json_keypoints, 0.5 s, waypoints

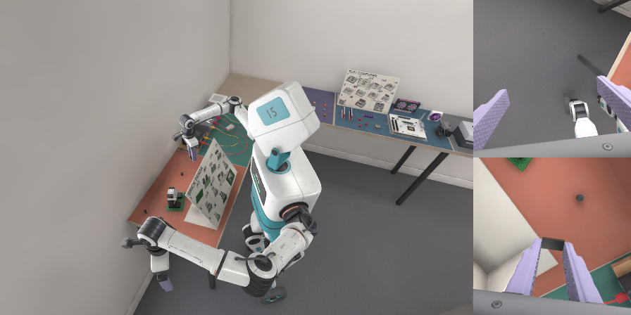R 399 -414 981, -3 1 -100, 34 -94 -2, 31. L 532 255 1149, 0 0 -100, 0 -100 0, 128. Base. Camera 400 601 2029, -17 -67 -73, -98 21 4
{"right": {"points": [403.2, -414.8, 1101.1, 390.7, -389.7, 981.6, 408.2, -437.9, 980.7]}, "left": {"points": [531.8, 255.2, 1268.7, 531.9, 181.3, 1148.7, 531.8, 329.3, 1148.8]}, "base": [0.0, 0.0, 0.000]}

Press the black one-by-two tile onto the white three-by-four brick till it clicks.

{"right": {"points": [496.0, -258.2, 1071.2, 500.4, -234.2, 951.3, 491.7, -281.9, 951.2]}, "left": {"points": [531.9, 255.5, 1268.5, 531.9, 181.5, 1148.5, 531.8, 329.5, 1148.5]}, "base": [-0.1, 0.0, 0.000]}
